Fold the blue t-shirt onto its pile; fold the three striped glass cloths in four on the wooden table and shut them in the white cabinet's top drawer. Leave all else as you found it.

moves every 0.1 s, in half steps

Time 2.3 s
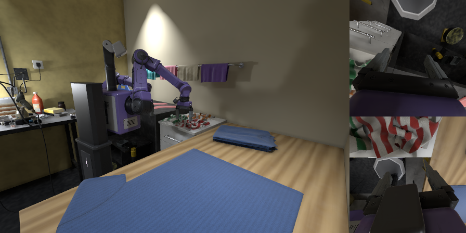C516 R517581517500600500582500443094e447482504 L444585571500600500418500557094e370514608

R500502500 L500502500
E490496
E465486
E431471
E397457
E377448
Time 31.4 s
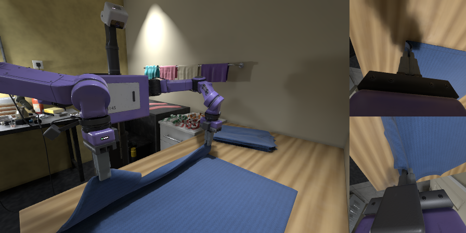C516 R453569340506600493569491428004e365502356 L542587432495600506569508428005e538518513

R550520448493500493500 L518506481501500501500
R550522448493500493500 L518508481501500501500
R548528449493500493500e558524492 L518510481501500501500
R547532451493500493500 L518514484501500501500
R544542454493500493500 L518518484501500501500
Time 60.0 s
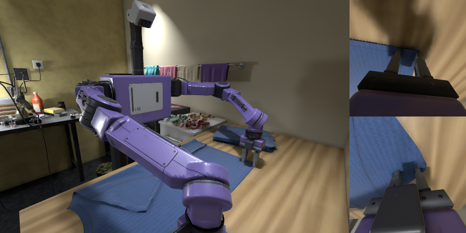C516 R513605307500600500570500428039e447530358 L589604415500600500570500428038e571526495

hold
R495504506500500500497 L500506503500500500497
hold
R495504506500500500497 L500506503500500500497
hold
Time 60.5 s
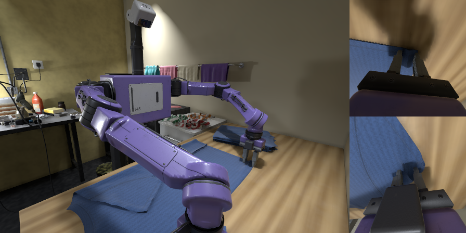C516 R513605307500600500570500428031e447530358 L589604415500600500570500428031e571526495

R495504506500500500497 L500506500499500499497
hold
R495506506500500500497 L500506500500500500497
hold
R495504506499500501497 L499506501500500500497
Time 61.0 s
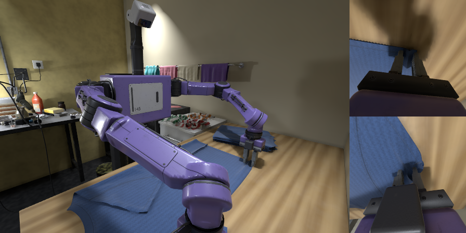C516 R513605307500600501570500428026e447530358 L589604415500600500570500428026e571526495

hold
R495504506500500500497 L500506503500500500497
R493504507500500500500
R493506507500500500497 L501506501500500500497
hold
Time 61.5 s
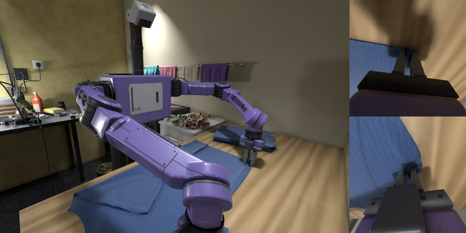C516 R513605307500600500570500428018e447530358 L589604415500600500570500428018e571526496

R495504506500500500497 L500506500500500500497
hold
R495506506500500500497 L499506501500500500497
hold
R495504506500500500497 L500506503500500500497
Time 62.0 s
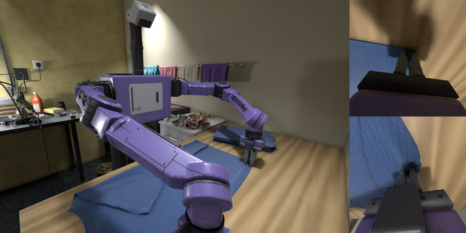C516 R513605307500600500570500428014e447530358 L589604415500600500570500428014e571526496

hold
R495506506500500500497 L500506500500500500497
hold
R493504507499500501497 L499506501500500500497
hold
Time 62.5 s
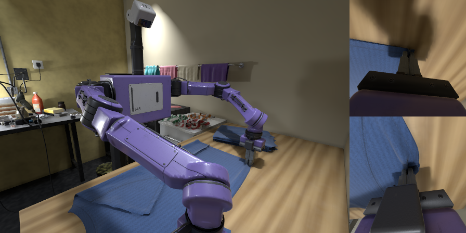C516 R513605307500600501570500428005e448530359 L589604415500600500570500428005e571526495

hold
hold
hold
R492494509499500499490 L500500503500500500490
R489480512 L499494504
R484460515497500497500 L496484507499500499500
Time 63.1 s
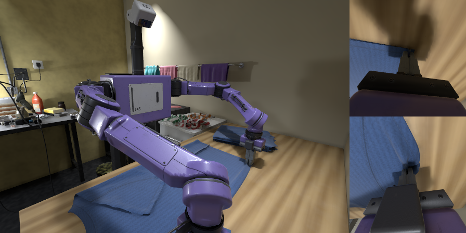C516 R513604307500600500570500428004e445528357 L589604415500600500570500428005e571525496

R479440519e460466479 L492474509497500497500
R475430523497500497500 L490468510
R473430529497500497500 L489468512497500497500
R470436529497500497500 L489470512497500497500
R467440532497500497500 L488472513e500496511
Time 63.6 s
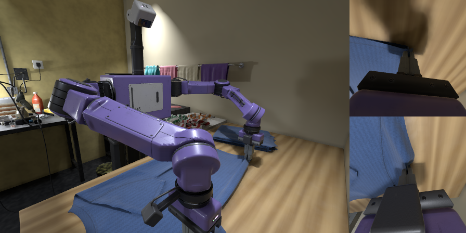C516 R509591311502600497570496428004e432517351 L587598417502600498570497428005e571522500

R464442535497500497500 L486474515497500497500e500498511
R460444540497500497500 L485476516e500500511
R458448542498500496500 L485476516497500497500
R456452544 L484480518
R453460547497500497500 L482482519497500497500
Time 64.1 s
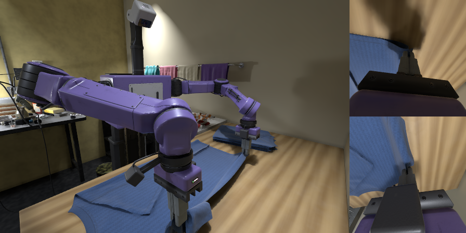C516 R501579319506600495569492429004e418508349 L585593420504600496570495428005e572521505

R452464548 L482484519
R449470551497500497500e448490500 L481486520497500497500
R448474553 L481488520
R448480553497500497500 L480490522
R447484554 L481492520499500499500
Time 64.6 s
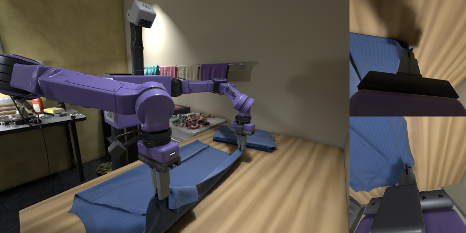C516 R491572329508599492569489429004e403505350 L581590423505600495570493429005e571520511

R447492554497500497500 L481494520497500497500
R445498556 L481498520
R445504556497500497500e451514506 L480502522497500497500
R444510554 L478504521
R445516553497500497500 L480506522498500496500
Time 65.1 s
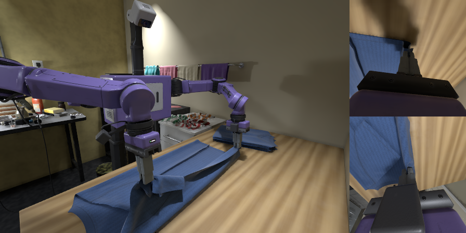C516 R480572341510599490569486429004e390506352 L577589428507600493569490429005e570519516

R447520551497500497500 L478506521
R448524553497500497500 L481510520497500497500
R451528553497500497500 L481512520497500497500
R454536550497500497500 L482516519
R455544545497500497500 L482518519497500497500
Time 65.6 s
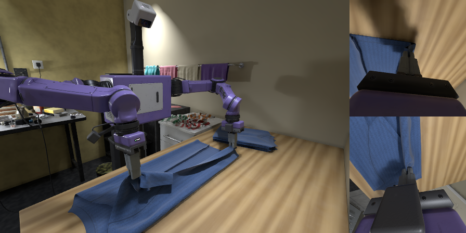C516 R470577351513598487569482429004e378511355 L573591431509599491569488429005e570520520

R458550542497500497500 L484520518497500497500
R459554541497500497500 L485522516497500497500
R463558537496500496500 L486524515497502497500
R466560534 L488526513497502497500
R470564529496500496500 L489528512497500497500
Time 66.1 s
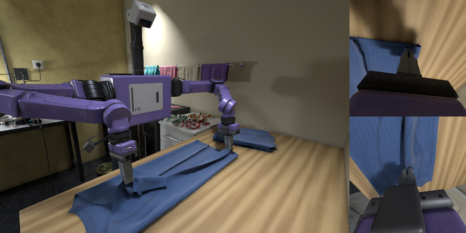C516 R462588359515598485568479430004e370518358 L570595434510599489569485429005e569522523

R474564528 L490526510497500497500
R480558522497500497500 L492524509497500497500
R486546515497500497500 L493520507e503512497
R490528507 Le504512493
L497506503
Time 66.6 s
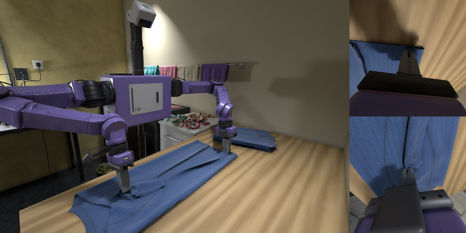C516 R458599363517597483568476430004e368522360 L569600436512599488568483429005e569524525

hold
hold
hold
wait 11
R499502501500500500514 L499502501500500500519
hold
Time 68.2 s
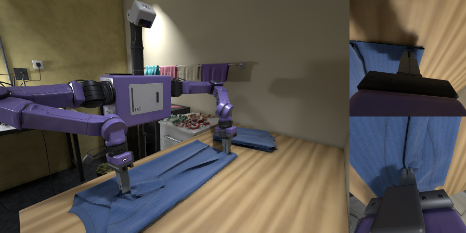C516 R458599363517597483568476430006e368522360 L569600436512599488568483429009e569524525

hold
hold
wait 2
R497498503
R500490500501500501500 L499502504501500501500
R503480497504500504500 L497502506503500503500
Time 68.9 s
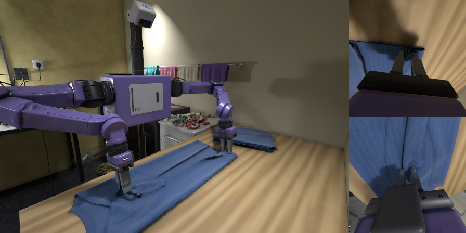C516 R458598363517597483568476430018e368522360 L569600436511599488568484429024e569524525

R514472488509500508500 L492504509506500505500
R523470481509500511500e554470471 L488504513507500507500
R536474476512500511500e568462465 L482506519509500508500
R543480474510500510500 L481506520509500508500
R547488473510500510500 L478504523507500507500
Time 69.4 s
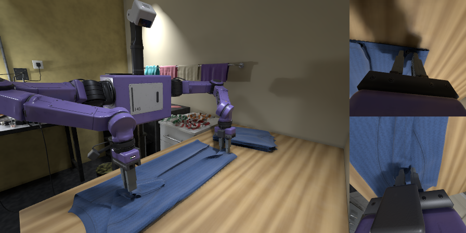C516 R465593359509599490569487429018e376517355 L566601439506600493569491428024e569524525

R547498473509500508500 L478504523507500507500
R547506470507500507500 L478502523506500505500
R547514473506500505500 L478502523506500505500
R544524476506500505500 L473504526507500507500
R538532483507500507500 L470502532507500507500
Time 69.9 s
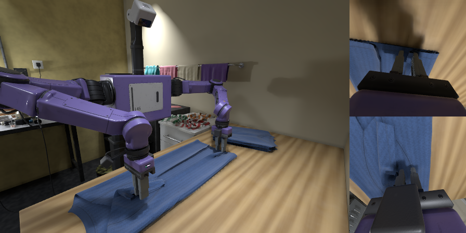C516 R475595352504600496570494428018e391511350 L562601444502600498569497428024e568523526

R520542499507500507500 L466498537
R499544516507500507500 L463492537
R477534533506500505500 L469486534
R462518541506500505500e494514500 L474484525
R455508545504500504500 L482484519
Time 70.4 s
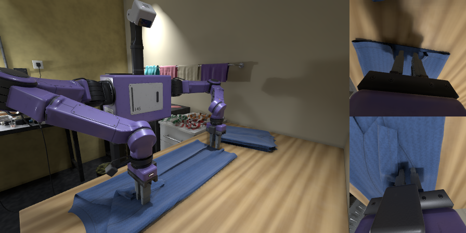C516 R473602357499600501570502428018e397512349 L555599450501600499569499428024e566523532

R451504544504500504500 L488486513
R452502543504500504500 L492484509
R451500544504500504500 L493486507
R451502544506500505500 L493488507
R451502544507500507500 L493488507
